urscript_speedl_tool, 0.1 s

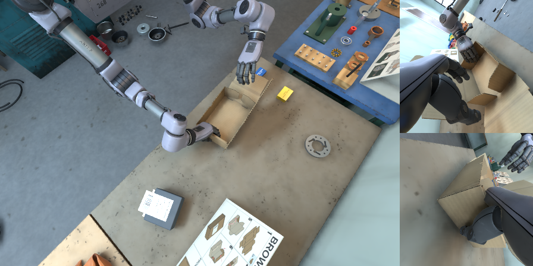R 9 783 269, 45 87 -18, 55 -12 83, 3, tips 13 41 123, 22 59 124, 5 60 125, -12 61 122, -31 63 109. L 172 661 509, 20 90 -39, 62 19 76, 67, tips 15 -7 124, 24 -87 125, 5 -91 125, -14 -88 122, -36 -86 109. Base. Camera 802, -5 93 35, 100 5 0

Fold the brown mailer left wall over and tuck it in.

speedl(in_tool([0.000, 0.000, 0.000, 0.00, 0.00, 0.00]), a=5) # right
rq_move(255) # right
set_thumb([0.000, 0.000, 0.000]) # right
set_index([0.000, 0.000, 0.000]) # right
set_middle([0.000, 0.000, 0.000]) # right
set_ring([0.000, 0.000, 0.000]) # right
set_little([0.000, 0.000, 0.000]) # right
speedl(in_tool([0.000, 0.112, -0.060, 0.21, 0.33, -0.06]), a=5) # left
rq_move(111) # left
set_thumb([0.000, 0.000, 0.000]) # left
set_index([0.000, 0.000, 0.000]) # left
set_middle([0.000, 0.036, -0.001]) # left
set_ring([0.000, 0.000, 0.000]) # left
set_little([0.001, 0.012, 0.000]) # left
set_base([0.000, 0.000, 0.00])
